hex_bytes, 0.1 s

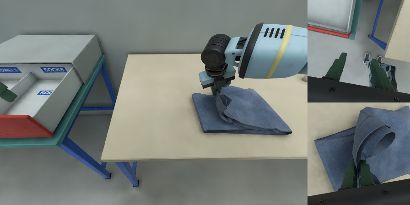R 271 355 387, 40 91 13, 92 -40 1, 8. L -365 195 196, 0 100 9, 100 0 0, 50. Base. Head 0 48. Camera 459, 0 74 67, 100 0 0

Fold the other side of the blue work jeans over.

7EE7BD838800800800F398008008008008008008A8800800800800800
